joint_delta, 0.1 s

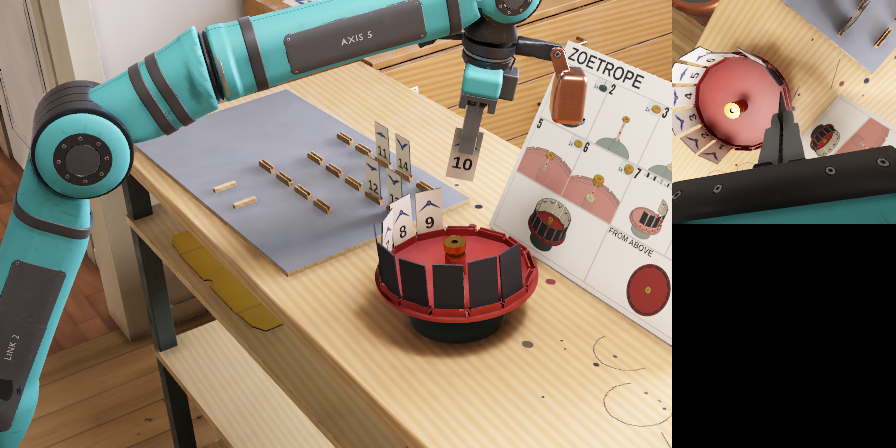R joints 12 22 60 4 109 21, 811 -139 212, -18 11 -98, 53 85 0, 1. Camera 178 -1332 888, 30 81 -51, 92 -39 -8

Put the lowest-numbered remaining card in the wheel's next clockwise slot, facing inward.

R500497515500488499499
